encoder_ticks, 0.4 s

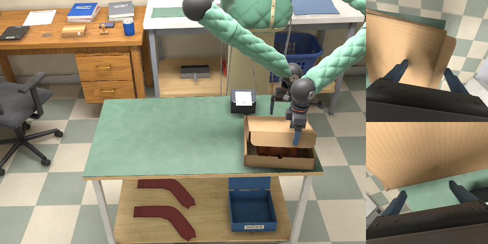R joints 99 13 -128 107 -94 54 98, 638 57 77, 1 -2 -100, -10 -99 2, 108. L joints 91 22 -109 80 -85 71 -39, 886 35 159, -1 -2 -100, 100 -10 -1, 92. Torso joints 789. Base. Camera 2058 -354 1165, -78 -3 -62, -1 100 -4
3169,2200,587,3268,981,2660,3168,108,3081,2299,804,2954,1078,2853,1603,92,789,0,0,2048

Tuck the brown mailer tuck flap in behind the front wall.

3132,2208,603,3253,954,2668,3164,108,3084,2296,799,2956,1074,2858,1609,92,785,0,0,2048
